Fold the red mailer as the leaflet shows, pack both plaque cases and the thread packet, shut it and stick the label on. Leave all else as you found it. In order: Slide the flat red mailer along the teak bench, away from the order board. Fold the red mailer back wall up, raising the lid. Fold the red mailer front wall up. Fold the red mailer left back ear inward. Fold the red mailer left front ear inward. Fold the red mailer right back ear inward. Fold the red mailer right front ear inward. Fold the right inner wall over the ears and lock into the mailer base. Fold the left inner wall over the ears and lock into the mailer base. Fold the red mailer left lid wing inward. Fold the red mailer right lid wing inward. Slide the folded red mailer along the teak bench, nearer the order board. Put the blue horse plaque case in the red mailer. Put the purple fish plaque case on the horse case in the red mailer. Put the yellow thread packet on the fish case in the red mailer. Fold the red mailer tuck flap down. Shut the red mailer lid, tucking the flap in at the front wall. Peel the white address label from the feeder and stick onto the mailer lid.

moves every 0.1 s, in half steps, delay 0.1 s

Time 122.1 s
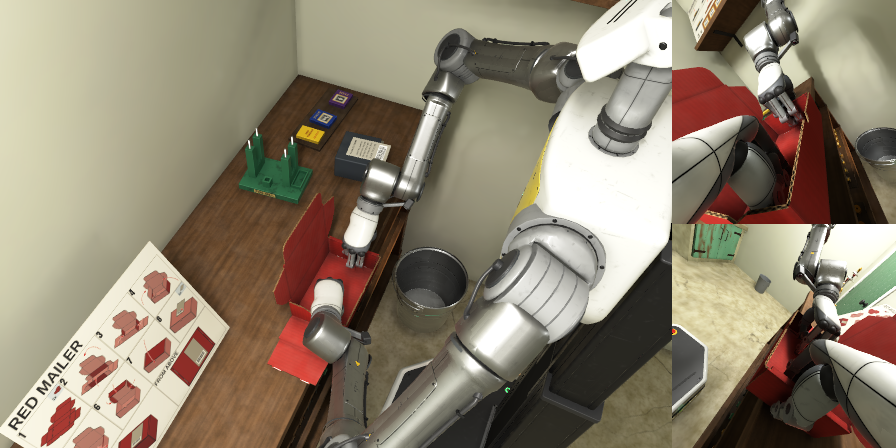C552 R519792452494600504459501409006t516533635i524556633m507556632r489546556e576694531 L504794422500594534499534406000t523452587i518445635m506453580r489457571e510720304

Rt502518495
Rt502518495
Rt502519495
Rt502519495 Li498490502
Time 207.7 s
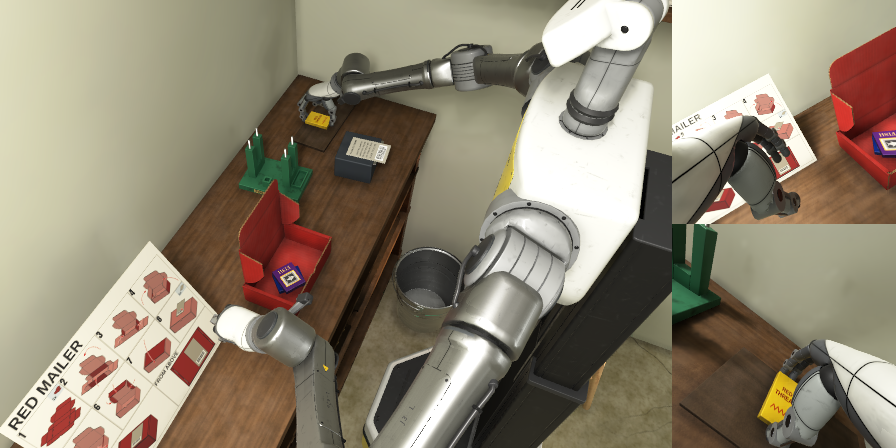C552 R491790583500600500407500536069t512509634i527594635m507595635r489544565e590707540 L459754381500598519590509458051t513483634i525415636m507416635r489457572e508682278

R525414468500496500500t500521498
R544436440498492501500t500521499m500494500r500501498
R562460412498486501500t500521499
R571474401497484499500t500521498r500501499
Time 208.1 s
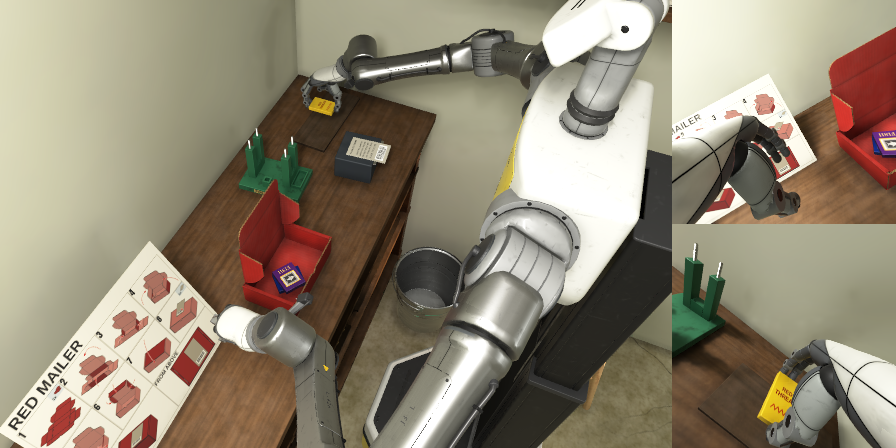C552 R496771576500600501406499534069t512509634i527594635m507595635r489545561e603701546 L459754381500598520590509458051t513483634i525415636m507416635r489457572e508682278

R572478398497484499500t501521498
R568482393497482499500t501521498e571482502
R560486387497482499500t501521498e557488499
R539494382497482499500t501521498e533506490
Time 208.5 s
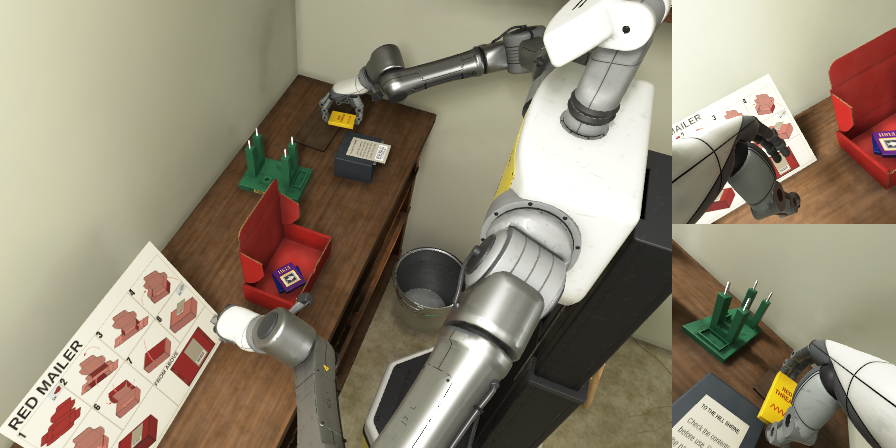C552 R509767558499600501403499524069t512509634i527594635m507595635r489546560e622698547 L459754381500598520590509458051t513483634i525415636m507416635r489457572e508682278

R515500376497482499500t501521498i498486500e507526485
R501504372497482499500t501521498e489538481
R497506372497482499500t501521498
R497506374500480500500t500520498
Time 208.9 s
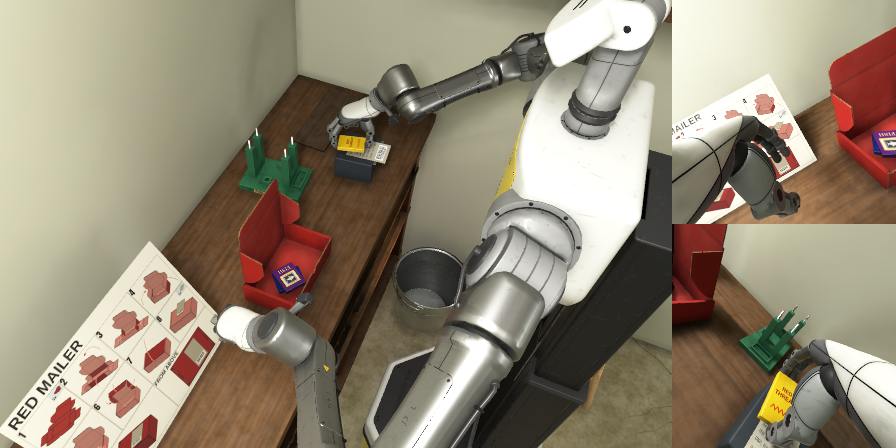C552 R515766528500600501400500509069t512509634i526594635m507595635r489546560e626703543 L459754381500598519590509458051t513483634i525415636m507416635r489457572e508682278

R498504375500480500500t500520498
R496504376497482499500t500520498
R496504374497482499500t500520498
R496504374500482500500t500520498
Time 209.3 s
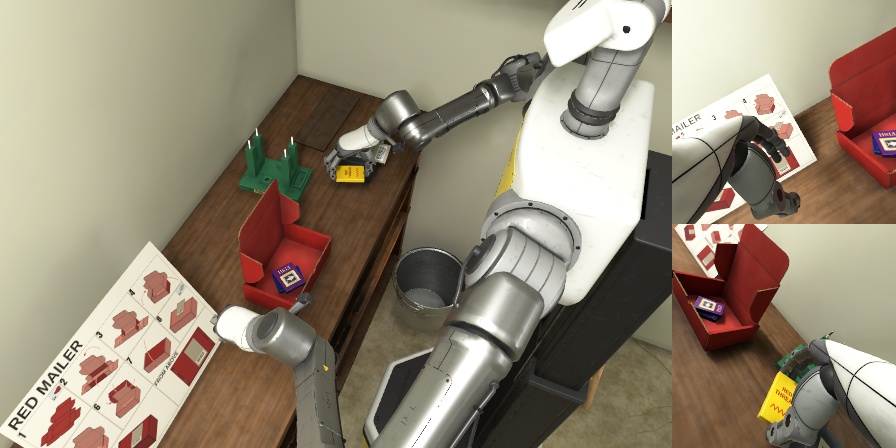C552 R514767501500600501400500495069t512509634i526594636m507595635r489546560e620714537 L459754381500598519590509458051t513483634i525415636m507416635r489457572e508682278

R496504374500482500500t500520498
R488504377498482501500t500520498e440546456
R480506378498480501500t500520498
R469506382498480501500t500520498
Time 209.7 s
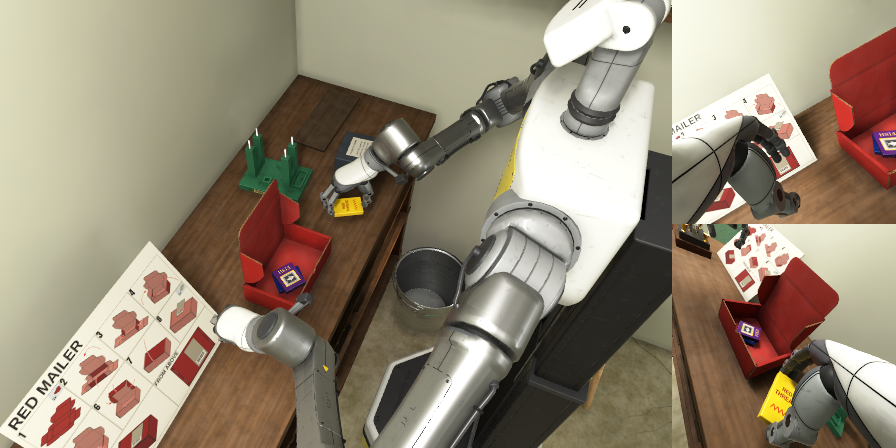C552 R512769474500600501402500482069t512509634i526594636m507595635r489546560e610726527 L459754380500598519590509458051t513483634i525415636m507416635r489457572e508682278

R459504385498482501500t500520498
R452504388499482498500t500520498
R445506394499482498500t500520498
R422508424498488501500t500520498
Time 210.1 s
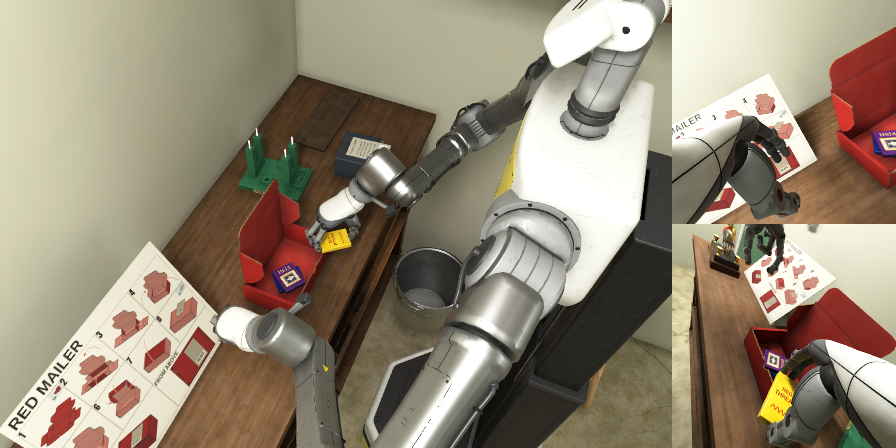C552 R503770448500600501405501468069t512509634i526594636m507595635r489546560e591734514 L459754380500598519590509458051t513483634i525415636m507416635r489457572e508682278

R400512459499494503500t500520498
R400530489499496503500t500520498e422484472
R415546505t500520498e445486477
R452534509t500520498e473494484
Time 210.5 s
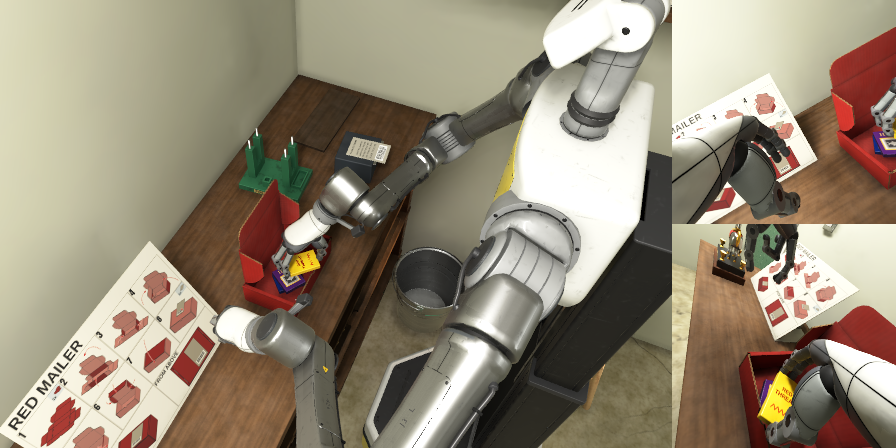C552 R483774437501600501408501462069t512509634i526594636m507595635r489546560e572733504 L459754380500598520590509458051t513483634i525415636m507416635r489457572e508682278

R487510507t500520498
Rt500520498
R503498503t500520498
R501502504t500520498
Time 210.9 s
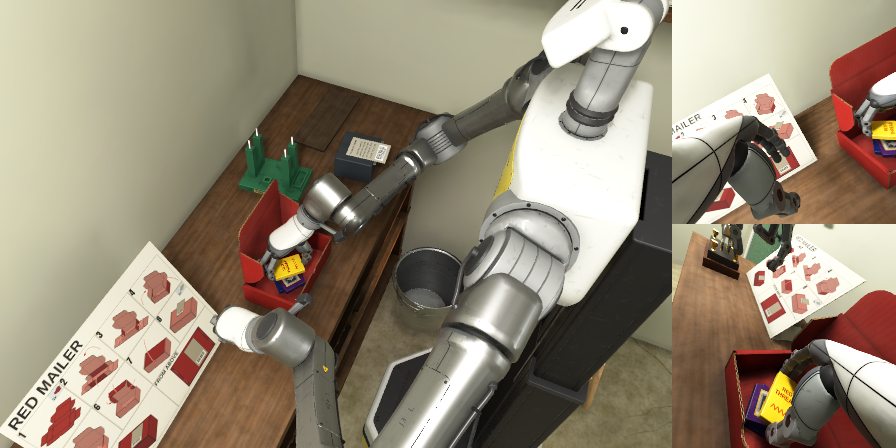C552 R477779437500600500408500462069t512509634i526594636m507595635r489546560e569732502 L459754380500598520590509458051t513483634i525415636m507416635r489457572e508682278

R499518503t500520498
R499534503t500520498
R499536503t500520498
R501528504t500520498
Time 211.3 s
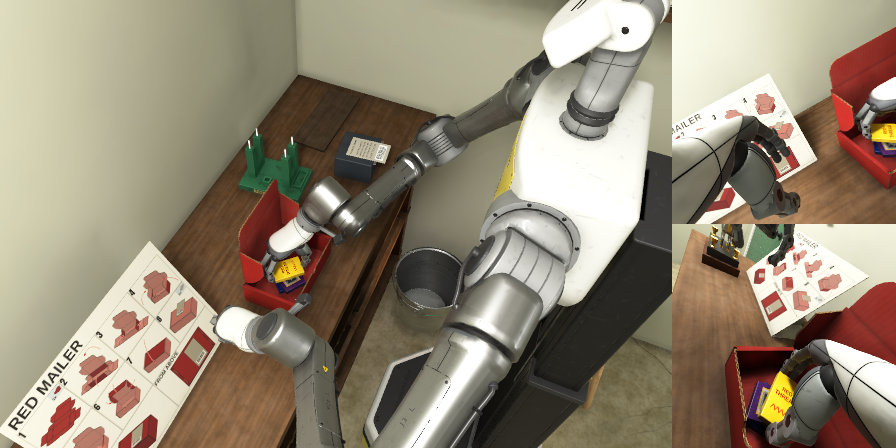C552 R476783438500600500408500462069t512509634i526594636m507595635r489546560e569733501 L459754380500598520590509458051t513483634i525415636m507416635r489457572e508682278

R503514503t500520498
Rt500520498
R503500501t500520498
Rt500520498
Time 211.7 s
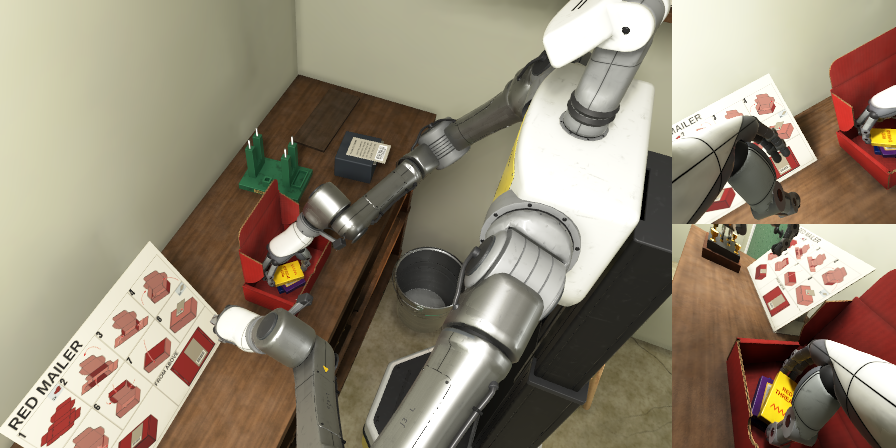C552 R476787438500600500408500462069t512509634i526594636m507595635r489546560e570734500 L459754380500598520590509458051t513483634i525415636m507416635r489457572e508682278

Rt500515499i498489500m500496500
Rt500505500i499496500m500498500
Rt500499500i500501500m500501500
hold
Ri500501500m500501500
Rt500499500i500501500m500501500
Rt500498500i500503500m500503500
Rt499493500i500507500m500507500r500499503
Rt499493500m500506500r500498506
Rt499495500i500503500m500503500r500498508
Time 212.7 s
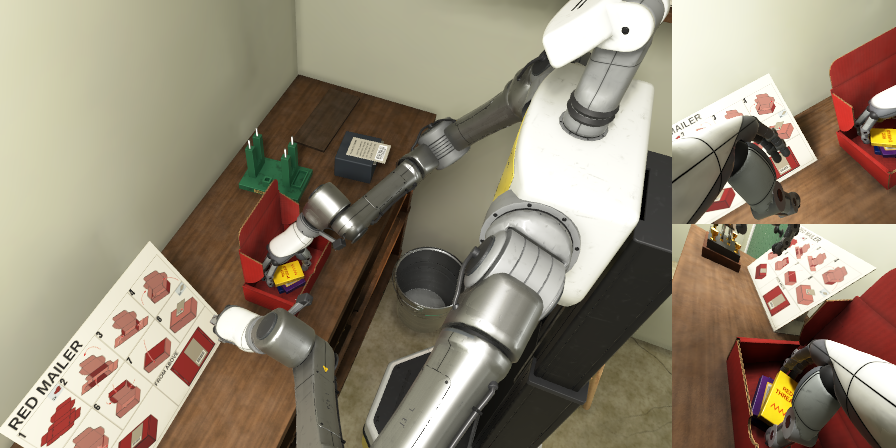C552 R476787438500600500408500462079t511504634i526600636m507600635r489546561e570734500 L459754380500598520590509458051t513483634i525415636m507416635r489457572e508682278

Ri500499500r500498507
Rr500499505
hold
hold
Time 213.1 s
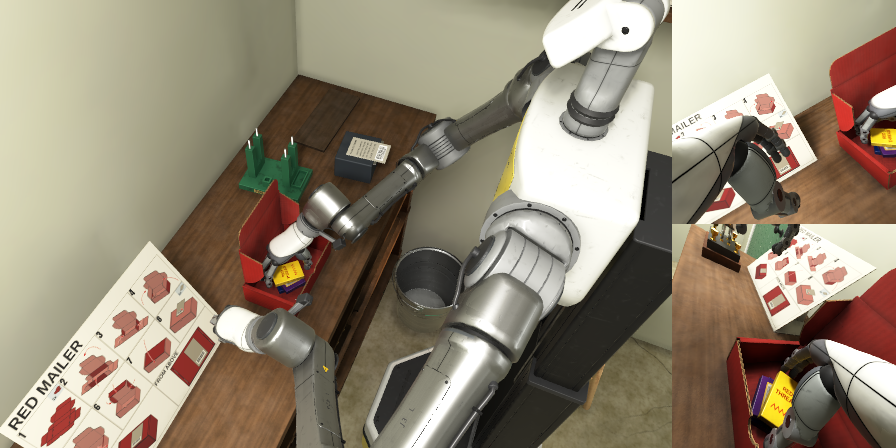C552 R476787438500600500408500462087t510499634i526602636m507603635r489543570e570734500 L459754380500598520590509458051t513483634i525415636m507416635r489457572e508682278

hold
Rr500500501
R503496503
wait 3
Li500499500
Lt499506501i500492501m500495500r500501505
Lt497516501i500484501m500486501r499498527
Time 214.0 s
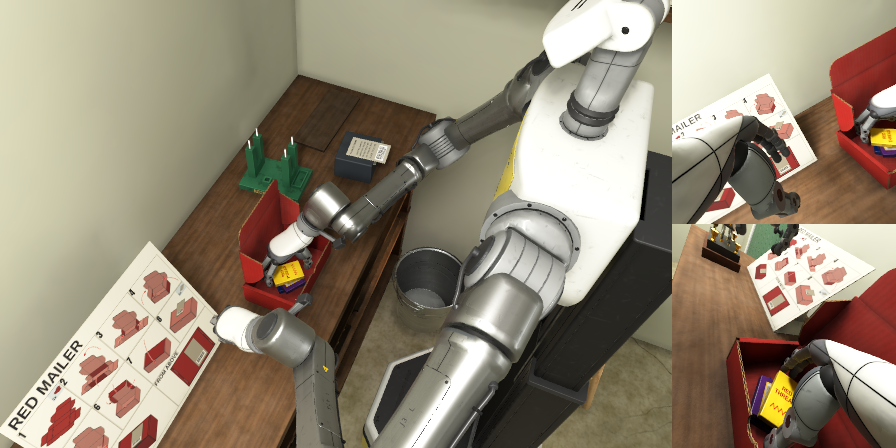C552 R476787438500600500408500462087t510499634i526602636m507603635r489543572e570734500 L459754380500598520590509458051t513483634i525415636m507416635r489457572e508682278

Lt496523500i500476500m500478501r498476552
Lt497518499i499484499m500478500r497438552
Lt498512498i499492499m500485499r499438531
Li500496499r502459507
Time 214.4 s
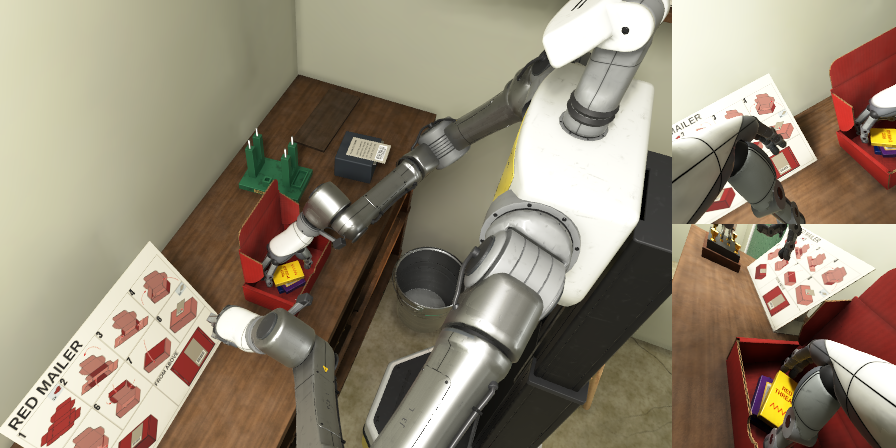C552 R476787438500600500408500462087t510499634i526602636m507603635r489543572e570734500 L459754380500598520590509458090t510502635i525394636m507398637r488447614e508682278

Li500497499r502484498
Lr501491499
R506478500t500502500i499497500m500497500 L509490524497500499500t501496501i500505501m500503500r500502499
R510444499i499499500m500499500 L518476568494498496500t501493501i500507501m500507500
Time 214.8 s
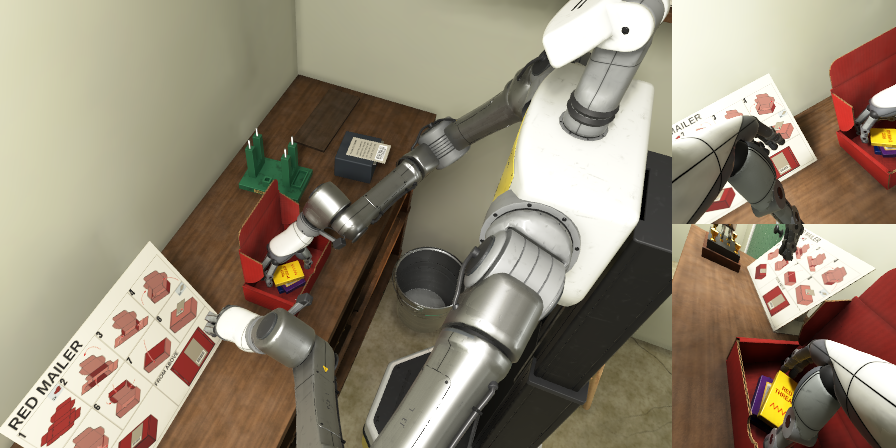C552 R476787438500600500408500462087t510499634i526602636m507603635r489543572e570734500 L459754380500598520590509458104t509510633i525388635m507387635r489390631e508682278

R525428499t500513501i499494501m500494500r500501498 L525464601494496494500m500510500r500504500
R547438502t500501500i500499500m500498500r500501500 L527460611494496494500t501496500i500503500m500505500r500504500e429544593
R570458505t500503500i500498500m500498500 L508466605492496494500t501497500i500503500m500504500e428532596
R582476505t500511500i500494500m500493500r500500498 L472474593494498496500t501497500e433518598
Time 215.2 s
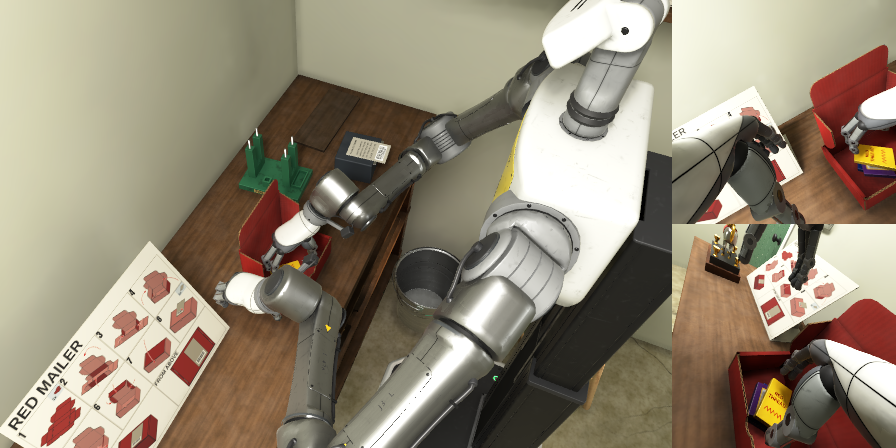C552 R481774438499600500408499462075t511507635i525597636m507598635r489544570e572733504 L463748398503599516592503460091t510503634i525395636m507396635r489394631e497691292

R584486515t500499500i500501500m500499500r500499500 L440484581t500494501i500502500m500503500e443506590
R577492532t499496499m500502500 L422490572t500501500i500499500m500501500e452500579
R566496553 L443494578t500498500i500500499
R551498571e556474561 L489496593t500490500i500505500m500503500
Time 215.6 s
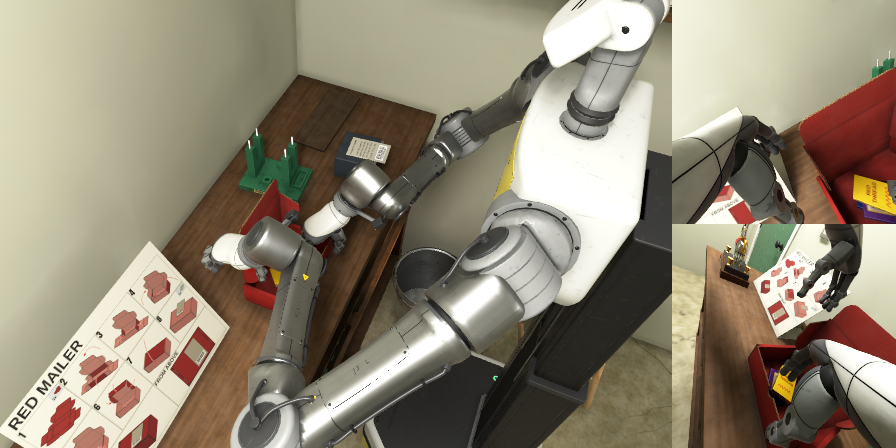C552 R498770442499600500408499462074t511507635i525597636m507596635r489543571e585734511 L452745417506599513592500461084t511498635i525398636m507398635r489397631e484693311

R540500581e551464565 L524504602t500480500i500510501m500506500
R538500584e551460560 L537514599t500503499i500499500m500499500
R535498581497504499500 L536526578m500497500
R526498580496510499500 L524530549
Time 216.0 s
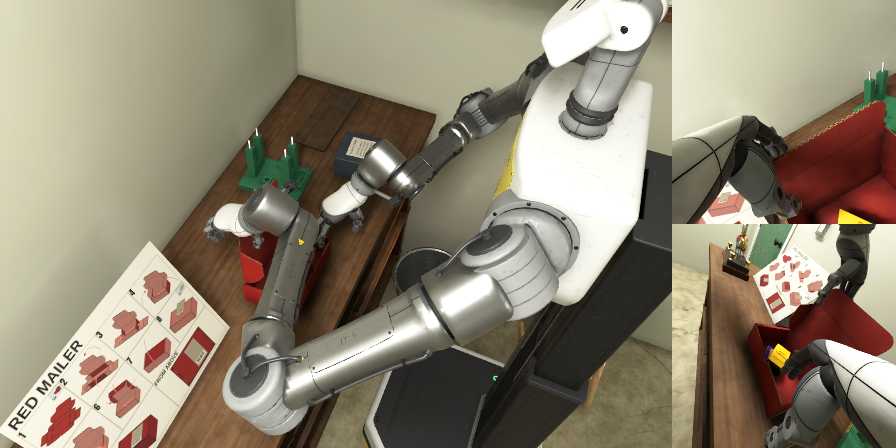C552 R507770458499600500408500462079t511504634i525599636m507599635r489543571e598728524 L454747438506599513592500461068t512487635i525404636m507402635r489397631e479699331

R512498564491518499500 L515532524500500500500
R491496541485530499500 L509526514
R477496525482536498500 L505518507
R472496516480538499500
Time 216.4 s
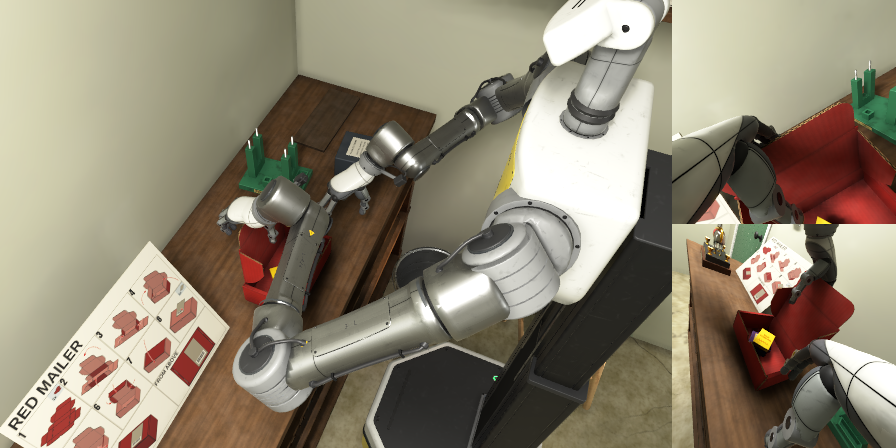C552 R510770472499600493403498475079t511503634i525599636m507599635r489543571e609724529 L457753446506599512592500461085t511499634i525398635m507398635r489397631e481705339

R473496514481540500500
R472494512481540500500
R474494511481540500500
R472496512483540500500
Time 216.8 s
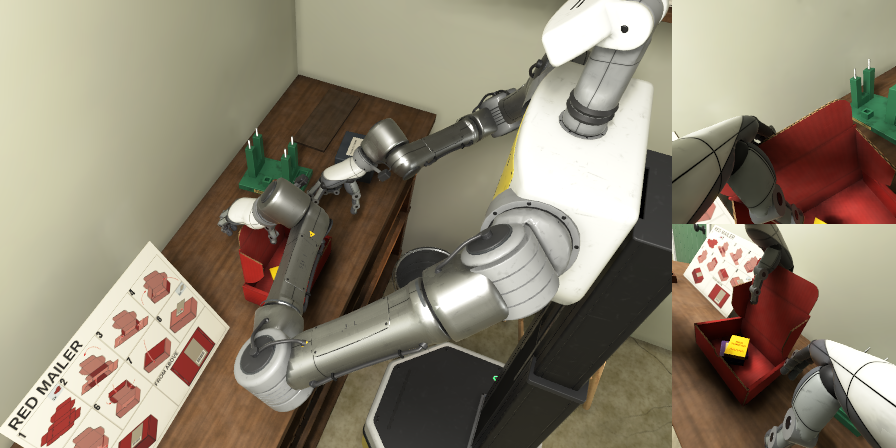C552 R503769475496597478400497505079t511503634i525599636m507599635r489543571e611730522 L457754446505599513592500461085t510499634i525398635m507398635r489397631e481705340

R472496510483540500500 L502500499
R472496510481540500500
R470502500481538500500
R467514486485534499500e477532440
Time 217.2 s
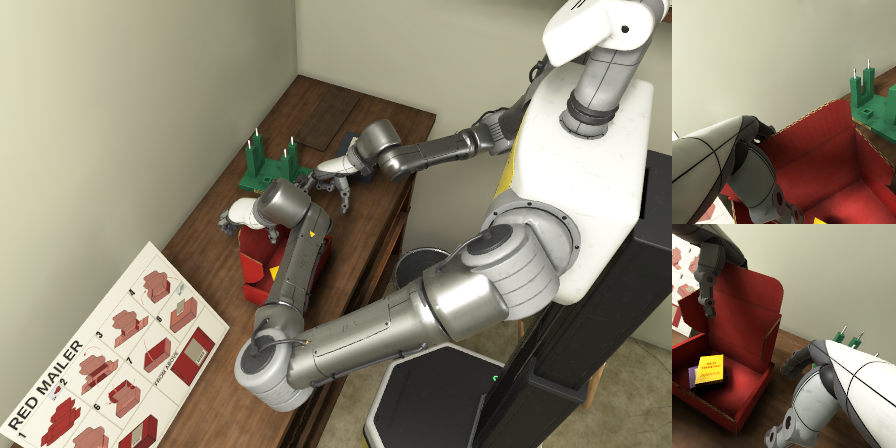C552 R496768478488593466406501534079t511503634i525599636m507599635r489543571e610737512 L457755446505599513592500461085t510499634i525398635m507398635r489397631e481706340

R468524469489526500500e473528442
R474532458
R487534462
R494528477
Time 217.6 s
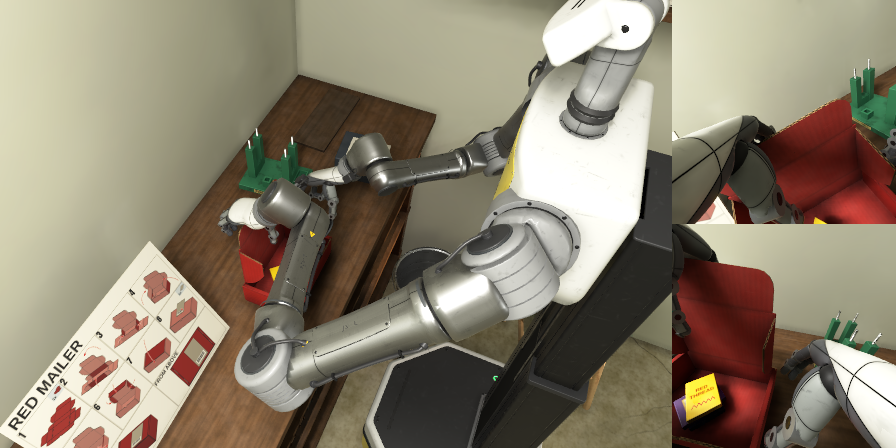C552 R489773472482590460414506551079t511503634i525599636m507599635r489543571e606743500 L457755446505599513592500461085t510499634i525398635m507398635r489397631e481706340

R498524488
R501522496
R503516497
R503516497
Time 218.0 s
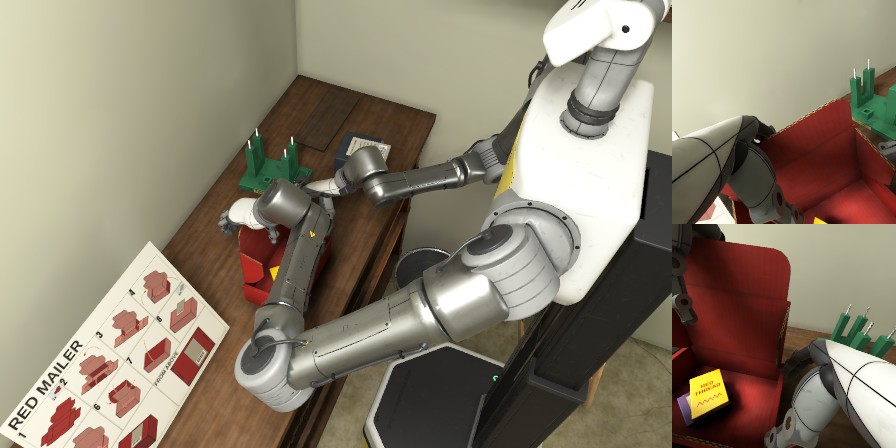C552 R488778469482590460414505551080t511503633i525599636m507599635r489543571e605744497 L458754446505599513592500461085t510499634i525398635m507398635r489397631e481705340

hold
hold
Rt500501501
hold
Ri500500499 L500498500
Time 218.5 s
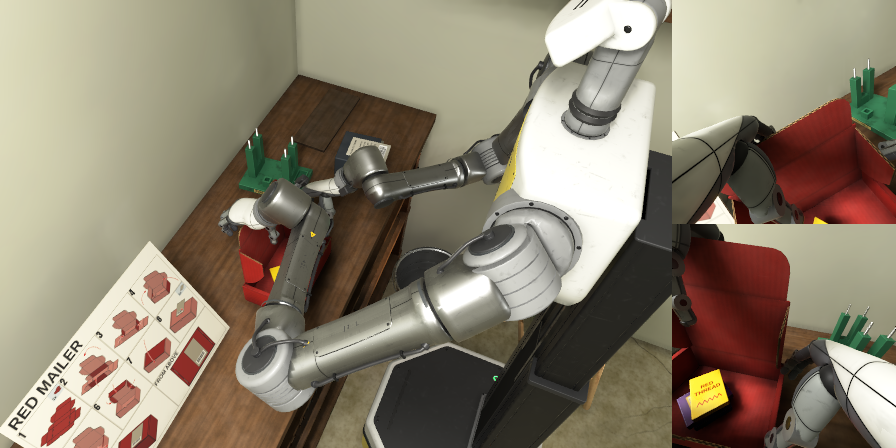C552 R488778469482590460414505551080t511502633i525599636m507599635r489543571e604744497 L458755446505599513592500461085t510499634i525398635m507398635r489397631e481706340

L498498501
hold
Rt500502500
R505516496
L499498498
Ri500499501 L503500497501500502500
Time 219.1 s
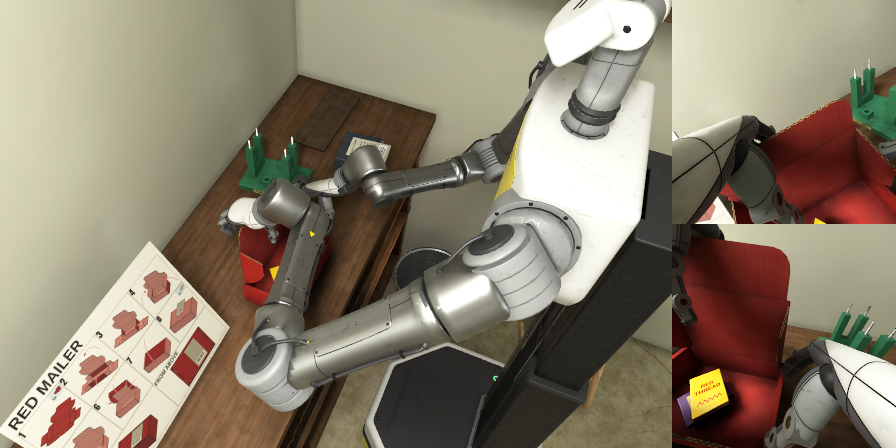C552 R488778469483590460414506551080t511503634i526599635m507599635r489543571e604744497 L457754446505599513592500461085t510499634i525398635m507398635r489397631e481705340

Rt500502501 L526514489502500506500
L545528482504500511500e524530479
Rt500503501 L535526485509498518500e527532480
L518520491510498522500
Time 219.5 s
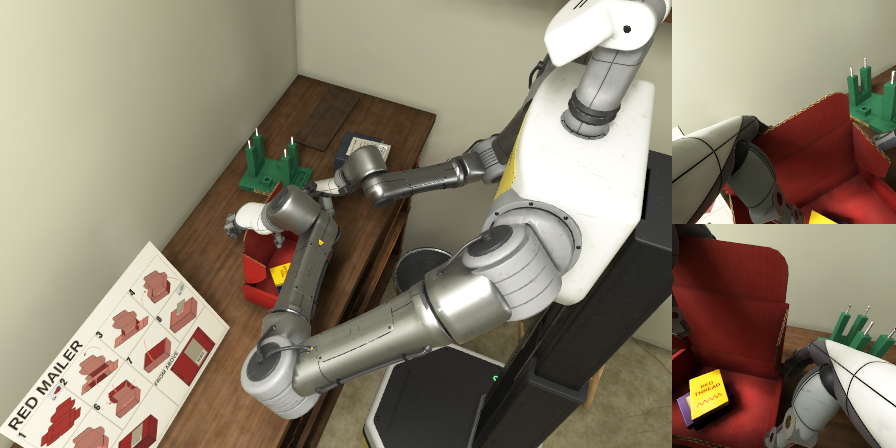C552 R488778469482590460414506551080t511503634i526599635m507599635r489543571e604744497 L462757444501599514592505461085t510499634i525398635m507398635r489397631e484709338

L509520497511500526500
Rt500502500i500498500m500498500 L508524497513502529500
Rt500507500i500496500m500496499r500501498 L500524500516500533500
Rt500510500i500494500m500495499r500500497 L491528503519500536500
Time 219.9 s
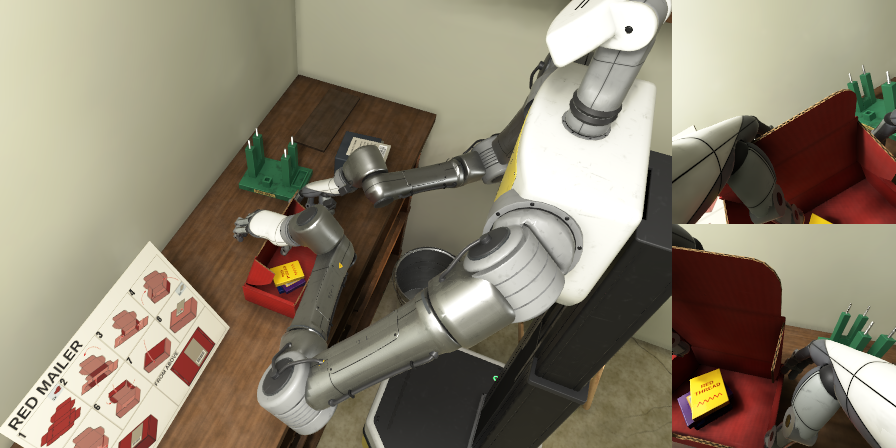C552 R488778469482590460414506551079t511503634i526599635m507598635r489543571e604744497 L464759443481596522589526462085t510499634i525398635m507398635r489397631e490715334

Rt500509500i500495501m500497500r500500497 L481532507520500539500e536536494
Rt500505500i500497500m500500501r500500497 L477532508521500541500e534532499
Rt500503500i500499500m500502500r500500497 L477522508522502543500e530530502
Rt500503500m500502500r500501497 L484514508520502539500t500501501e524524508
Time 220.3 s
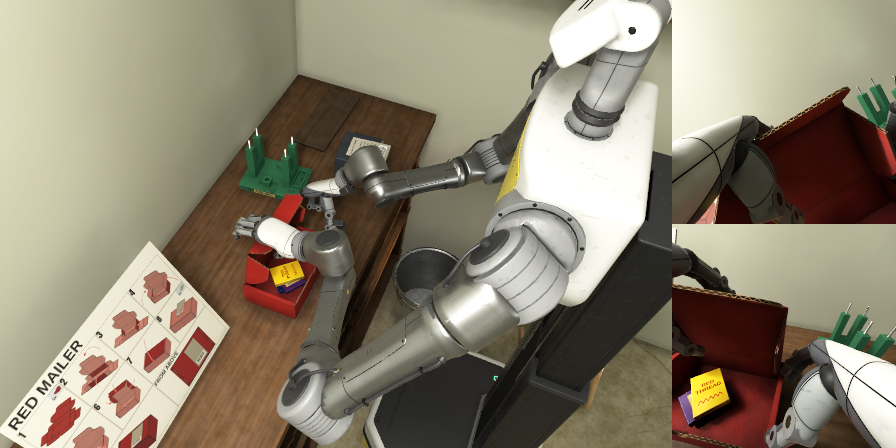C552 R488778469482590460414506551075t511504634i526596635m507594635r489543568e604744497 L460762445455584532577554467085t510499633i525398635m507398635r489397631e497722333

Rt500503500i500502500m500502500r500501499 L491508505515502524500
Rm500502500r500501501 L498504501506500506500
Rt500502500r500500502 L505498496497500484500t500499500
Rr500499503 L511490494488500466500
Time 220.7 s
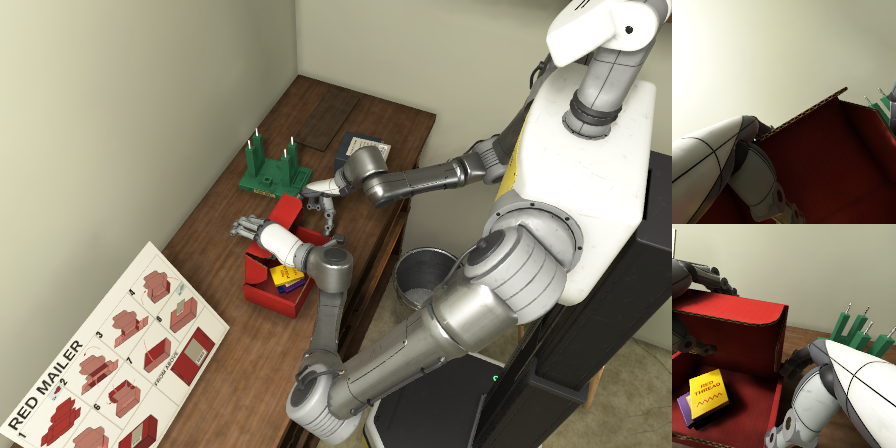C552 R488778469482590460414505551076t511503633i526595635m507596635r489544565e604744497 L457763446441571539566570472086t510501634i525398635m507398635r489397631e500726334

Ri500503500 L513486493485500457500e476476492
Rr500500502 L514482493484500455500e465468498
L516456492485500457500e458458502
Rt500501500r500500501 L518428491483500459500e450448507
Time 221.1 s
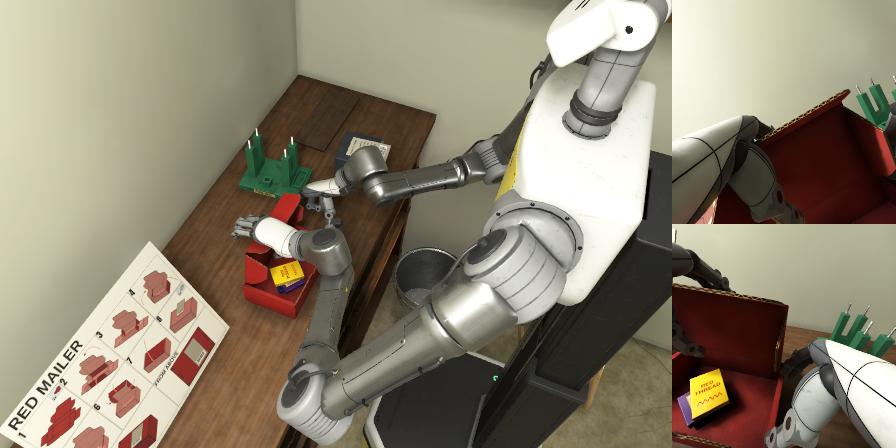C552 R488778469482590460414505551077t511503633i526596635m507598635r489544568e604744497 L461762445461587531581548466086t510500634i525398635m507398635r489397631e495721333

L519414493483500459500e446440515
Rr500500501 L517418494484500461500e450440520
Rm500501500 L512448498489502476500
L506480498
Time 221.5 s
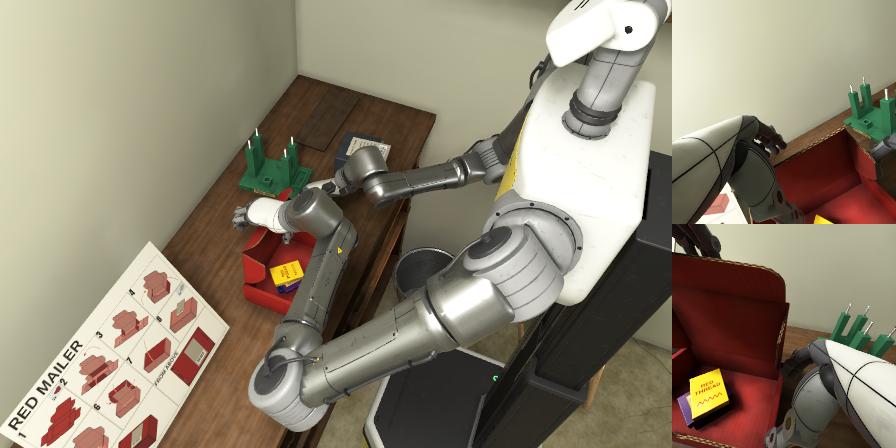C552 R488778469482590460414505551077t511503633i526596635m507598635r489544569e604744497 L466746442494598519592513462086t510500634i525398635m507398635r489397631e485709335

hold
hold
L499488503497500497500i500502500m500502500r500502500
L499474504494500494500t501497500i500505500m500505500r500506500
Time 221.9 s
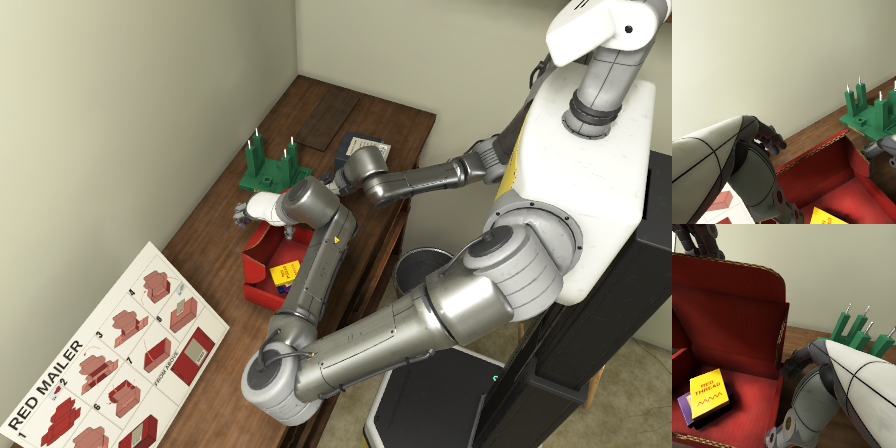C552 R488778469482590460414505551077t511503633i526596635m507598635r489544570e604744497 L467743442497599517592509461086t510500634i525398635m507398635r489397631e484708335

L501468504492500494500t501493500i500508500m500508500r500509500
L501470502492500494500t502490500i500510500m500510500r500510500
L499470503494500494500t502490500i500511500m500511500r500510500
L497470503493500492500t502490500i500511500m500511500r500511500
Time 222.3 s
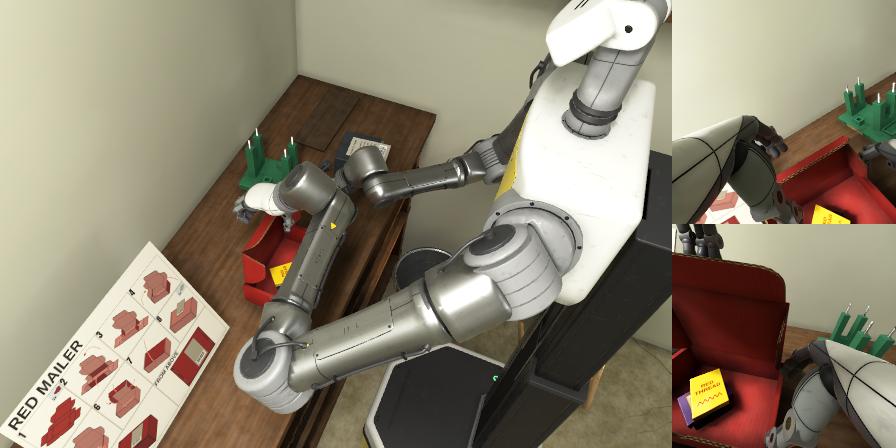C552 R488778469482590460414505551077t511503633i526596635m507598635r489544570e604744497 L467738442501599511592503461071t511493634i525406635m507406635r489406631e480704339

L491474505490500491500t502490500i500511500m500511500r500511500
L484478510488500491500t502490500i500505500m500505500r500505500
L477486512490500491500t500502500i500501500m500501500r500504500
L472492512490500491500t500494499i500505499m500503499e483474523
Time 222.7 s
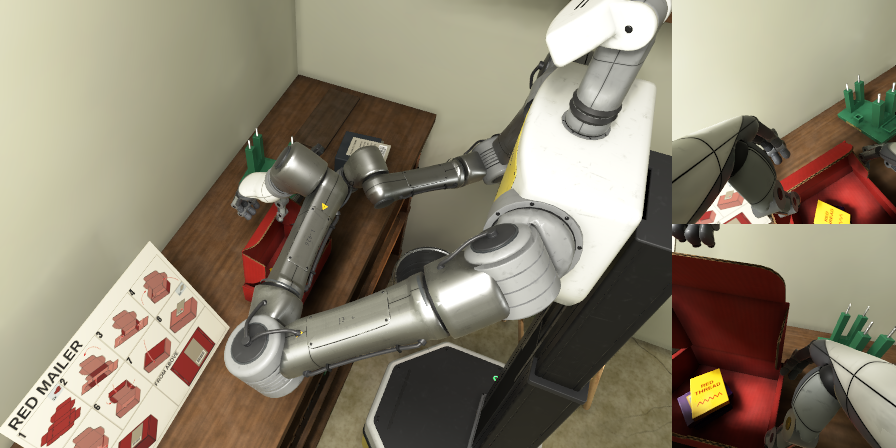C552 R488778469482590460414505551077t511503633i526596635m507598635r489544570e604744497 L466732443508600505592495461046t513481634i525419635m507419635r489419631e477699344

L472502510490500491500t500500499i500502500m500502500r500501500e485476522
L474508511491500493500t501496500i500502500m500502500r500501500
L480516509491500493500t500492499i500504500m500503500
L490524508493502492500t500500501i501500500m500501500
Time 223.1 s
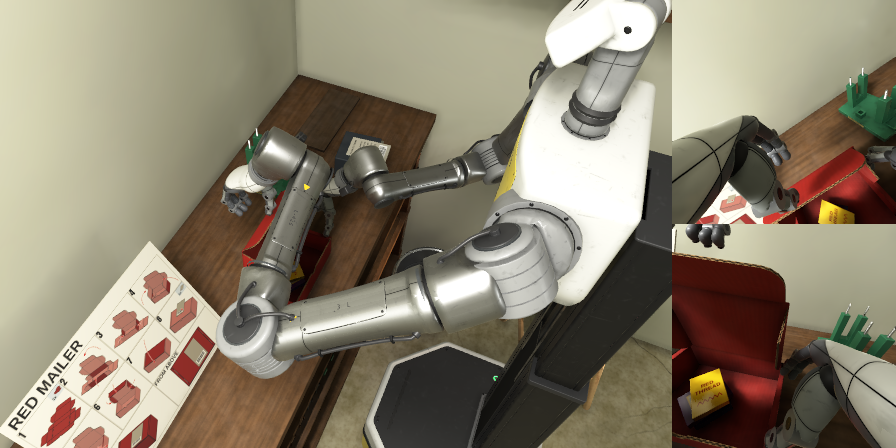C552 R488778469482590460414505551077t511503633i526596635m507598635r489544570e604744497 L460732446515599498591485462042t514479633i525421635m507421635r489420631e474694349

L496526506494502494500t500499500i500501500
L501528502494500496500t500503500i500498500m500499500
L513528495495500493500t500501500m500499500
L530530489495500487500
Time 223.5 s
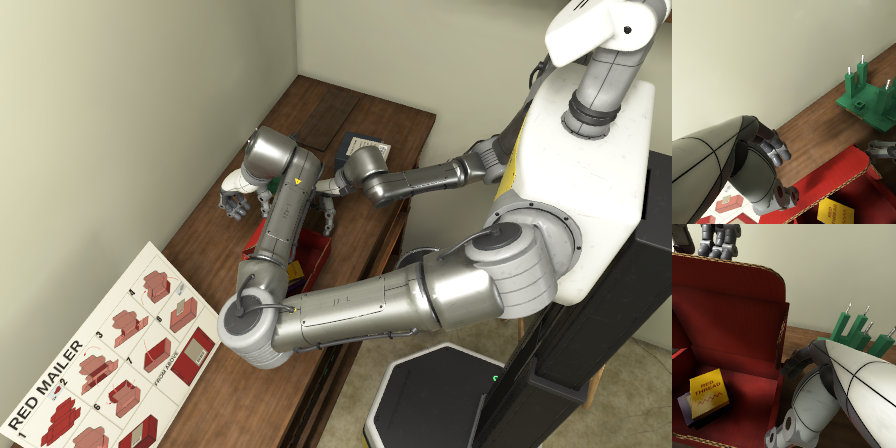C552 R488778469482590460414505551077t511503633i526596635m507598635r489544570e604744497 L459738447520598492590478462038t514476634i525423635m507422635r489421631e474695352

L539530484495500485500i500499500
L544534480493500487500
L546538479497500497500
L544542480503500509500
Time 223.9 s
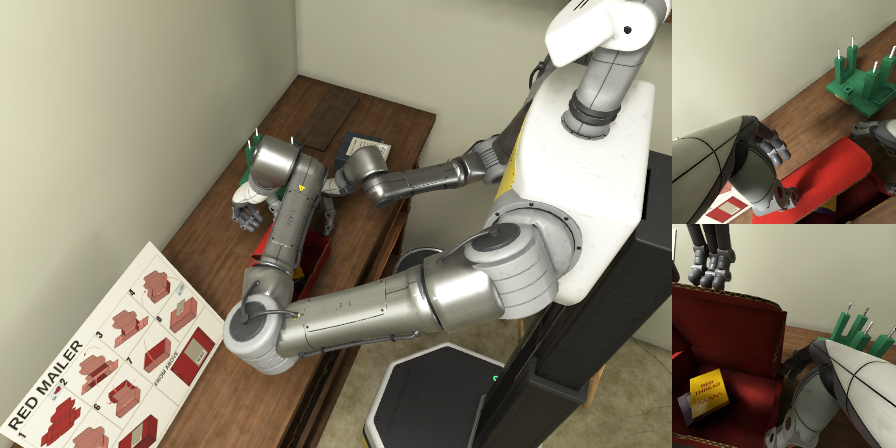C552 R488778469482590460414505551077t511503633i526596635m507598635r489544570e604744497 L467745444529595488588468463040t514477634i525421635m507421635r489421631e476699351

L540542481513500529500
L538540482519500548500e536548458
L533542486519500548500e538548463
L524544489518500538500t500497500e537544472
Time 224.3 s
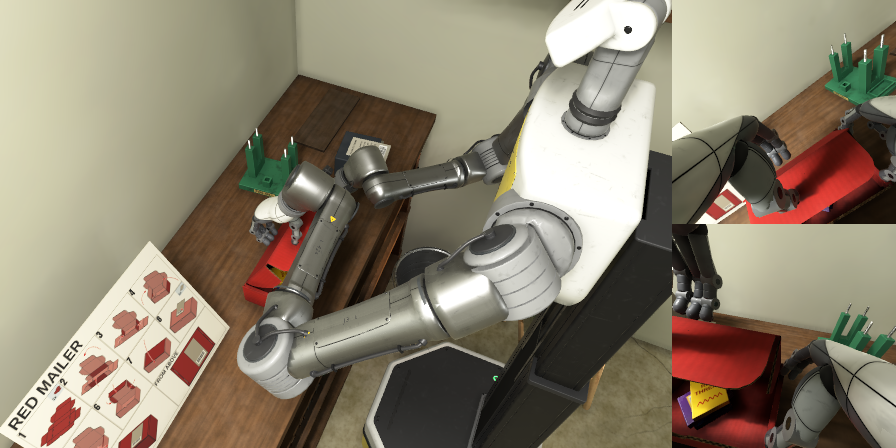C552 R488778469482590460414505551077t511504633i526596635m507598635r489544570e604744497 L475753440510599496592490462042t514480634i525421635m507421635r489421631e482708344

L514548493512500528500t501495500e531538480
L507546495507500519500e525528487
L500530500503500509500t501492500
Lt501491500
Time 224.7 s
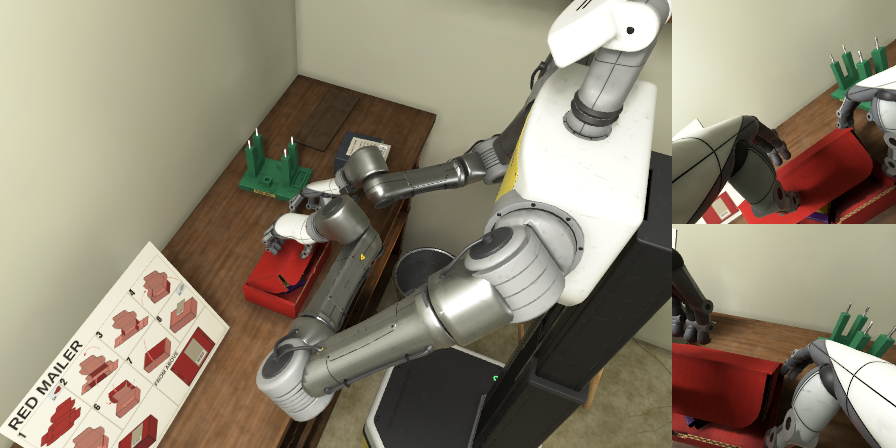C552 R488778469482590460414505551077t511504633i526596635m507598635r489544570e604744497 L478762439488599504592513462045t513482634i525421635m507421635r489421631e489715340

Lt502490500
hold
Lt502491499
Lt502491499
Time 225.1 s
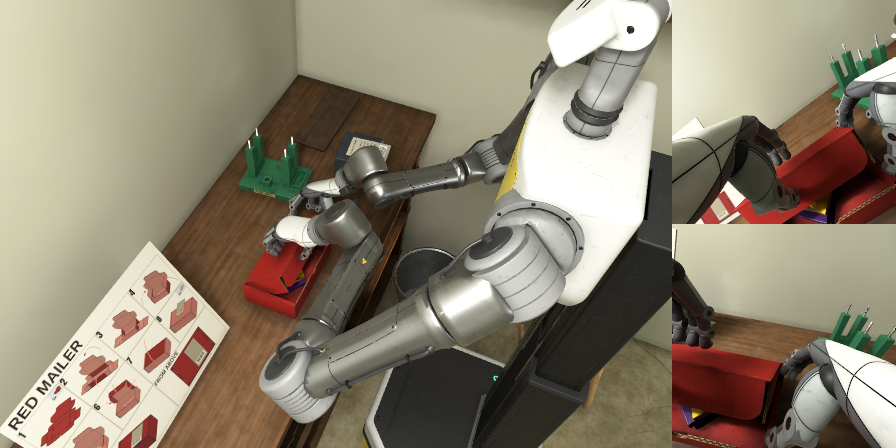C552 R488778469482590460414505551077t511504633i526596635m507598635r489544570e604744497 L478763439487599505591514462042t514479635i525421635m507421635r489421631e489716340

L498504501503500501500
L505514496507500514500
L516530492513500531500
L522536490516500539500t501494499e538538487
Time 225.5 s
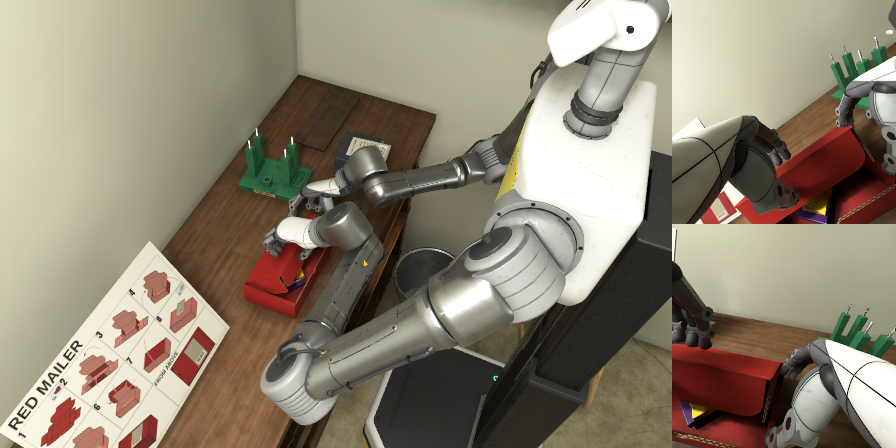C552 R488778469482590460414505551077t511504633i526596635m507598635r489544570e604744497 L479764439484598507591518462039t514476634i525421635m507421635r489421631e491717339

L520536491515500537500e535534492
L517534494513500531500t501496499i500501500e532528495
L513530495511500526500t501497499e527522497
L511524496t500498499
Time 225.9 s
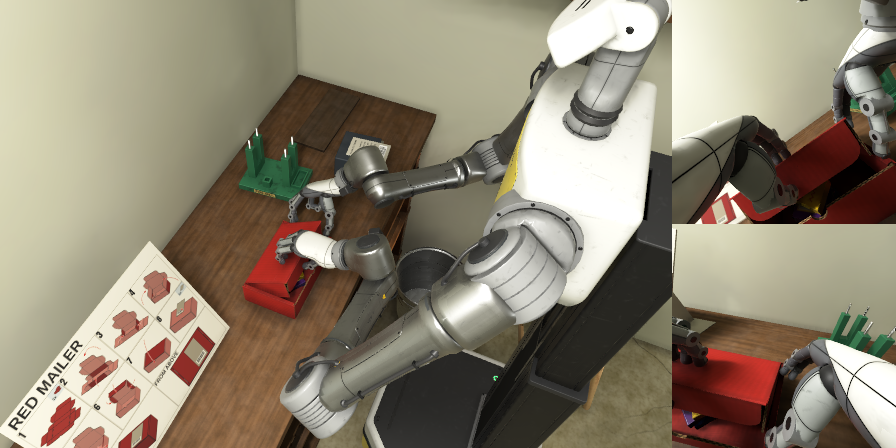C552 R488778469482590460414505551077t511504633i526596635m507598635r489544570e604744497 L482770437461591516584542465038t515474634i525420635m507421635r489421631e498724337

L511516496499500498500i500502500m500502500
L509512497495500487500t500498499
L509512497493500479500
L506508498491502482500i499504500m500505499
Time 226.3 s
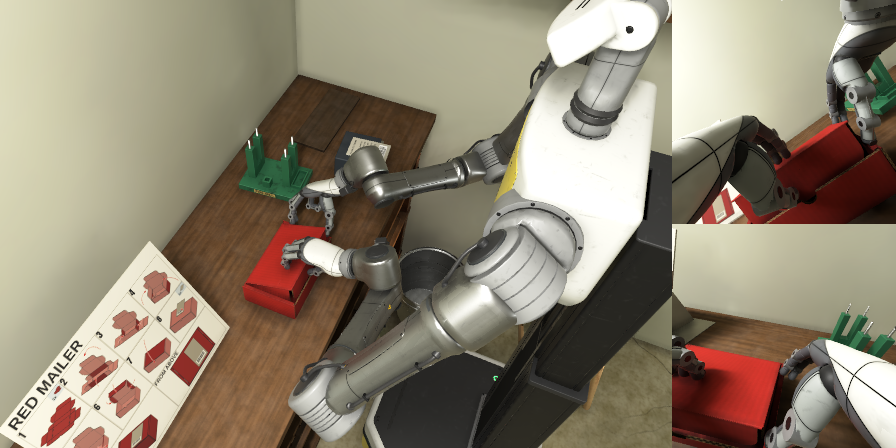C552 R488778469482590460414505551077t511504633i526596635m507598635r489544570e604744497 L485774436458589518582546466043t514477634i525420636m507418636r489421631e501727336

Lt500498500i500502500m500503499r500501500
L500500500499500498500t500496500i500503499r500504500
Lt500496500m500502499
Lt500498500r500504500
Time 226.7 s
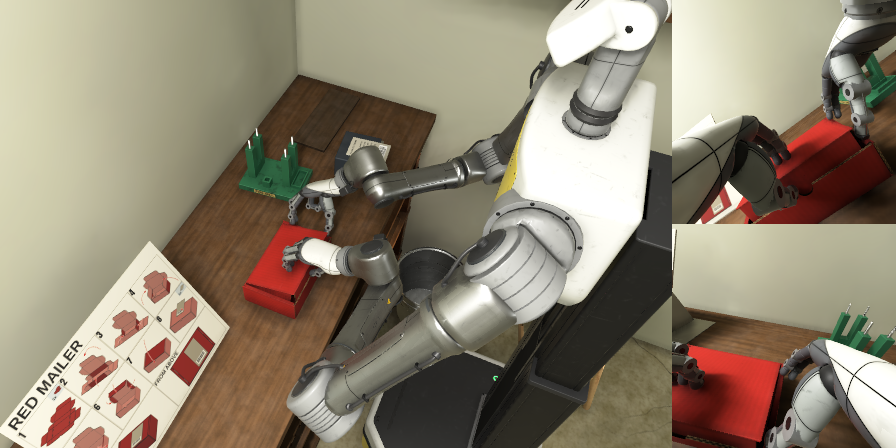C552 R488778469482590460414505551077t511503633i526596635m507598635r489544570e604744497 L486775436465592515585538464038t515475633i525422635m507420635r489422631e500726336

L509500497496500489500i500501500
L520500495489500474500t499500500e491494503
L520504495485500463500t499504500i500499500m500501500r500497500e483488506
L510508499483500457500i500499500r500495500e478484510
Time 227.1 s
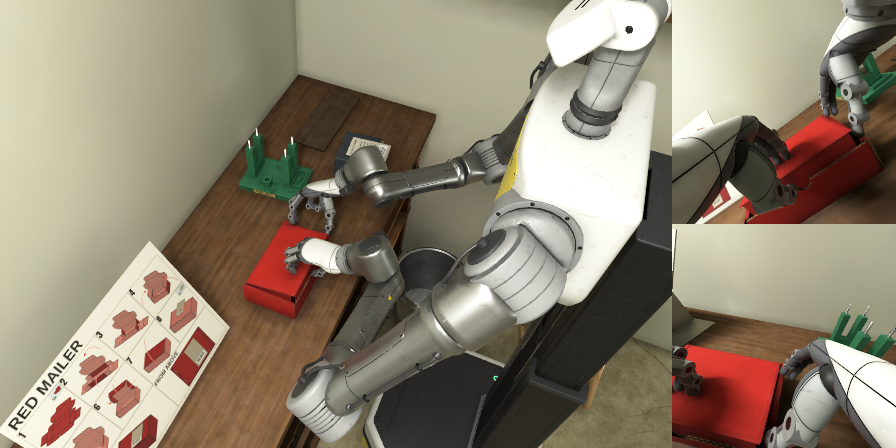C552 R488778469482590460414505551077t511504633i526596635m507598635r489544570e604744497 L488775435473596511588529463036t515473633i525422635m507420635r489426631e500726336

L504510499485500463500t499503501m500501501r500495500e482486509
L502508499489500476500m500502501e488490508
L502506499496500489500
L502504499
